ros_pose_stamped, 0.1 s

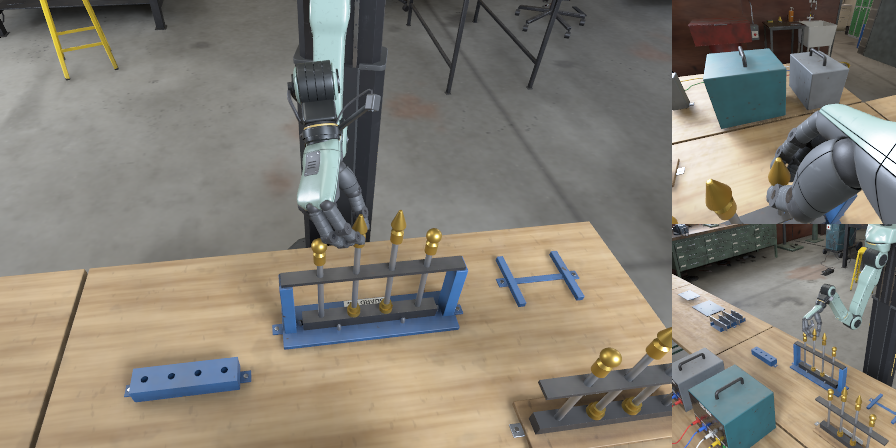R 585 116 292, 13 53 -84, 93 -35 -8, 14, tips 20 39 148, 31 71 149, 8 72 149, -13 52 68. Camera 1143 149 881, -69 -9 -72, -13 99 1
pose: {position: {x: 0.5848, y: 0.1160, z: 0.2920}, orientation: {x: -0.795, y: -0.537, z: -0.208, w: 0.191}}
gripper: {position: 0.0140}
thumb: {thumb_x: 0.0204, thumb_y: 0.0387, thumb_z: 0.1484}
index: {index_x: 0.0310, index_y: 0.0712, index_z: 0.1493}
middle: {middle_x: 0.0081, middle_y: 0.0723, middle_z: 0.1495}
ring: {ring_x: -0.0134, ring_y: 0.0516, ring_z: 0.0676}

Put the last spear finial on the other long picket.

pose: {position: {x: 0.5847, y: 0.1159, z: 0.2922}, orientation: {x: -0.795, y: -0.537, z: -0.208, w: 0.191}}
gripper: {position: 0.0150}
thumb: {thumb_x: 0.0202, thumb_y: 0.0383, thumb_z: 0.1482}
index: {index_x: 0.0309, index_y: 0.0717, index_z: 0.1489}
middle: {middle_x: 0.0084, middle_y: 0.0732, middle_z: 0.1495}
ring: {ring_x: -0.0134, ring_y: 0.0517, ring_z: 0.0676}
